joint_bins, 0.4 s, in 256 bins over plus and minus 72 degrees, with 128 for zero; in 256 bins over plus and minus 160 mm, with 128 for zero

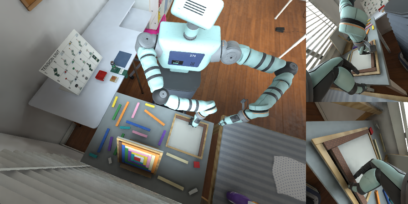R joints 87 -3 -86 74 104 -124 142, 378 107 25, -32 -28 -90, 94 -21 -27, 8, tips 14 24 104, 14 51 106, 6 38 53. L joints 26 87 -26 122 118 -60 -16, 397 280 132, 1 0 -100, -42 91 0, 19, tips 12 -17 105, 13 -61 106, 5 -37 62. Torso joints 242. Base. Camera 667 -115 940, -40 -5 -91, -12 99 0

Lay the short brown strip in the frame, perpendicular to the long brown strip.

128 128 128 128 128 128 128 39 128 125 128 128 132 128 128 128 128 128 128 128 128 128 128 128 61 128 128 128 128 128 128 128 128 128 128 128 128 128
